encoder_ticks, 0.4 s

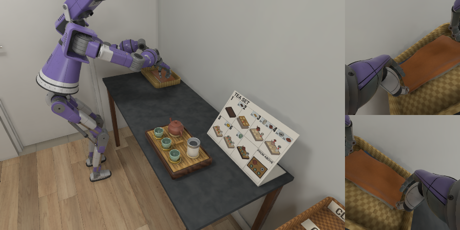R joints 89 14 -80 65 39 -63 58, 637 -25 827, -7 0 -100, 100 1 -7, 30, tips 15 24 124, 21 69 125, 4 69 125, -13 70 122. L joints 64 20 -30 75 21 -72 24, 633 182 828, -7 0 -100, -100 -2 7, 30, tips 15 -24 124, 21 -69 125, 5 -70 126, -13 -70 122. Torso joints 440. Base. Camera -65 -1518 1636, 38 72 -59, 89 -45 3
3066,2210,1143,2787,2486,1332,2705,30,15,24,124,21,69,125,4,69,125,-13,70,122,2781,2279,1706,2904,2289,1228,2317,30,15,-24,124,21,-69,125,5,-70,126,-13,-70,122,440,0,0,2048

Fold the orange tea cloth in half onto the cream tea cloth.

3074,2251,1149,2888,2470,1283,2741,30,15,24,124,21,69,126,4,69,125,-13,70,121,2770,2312,1702,2988,2301,1189,2339,30,15,-24,124,21,-69,125,5,-70,126,-12,-70,122,440,0,0,2048
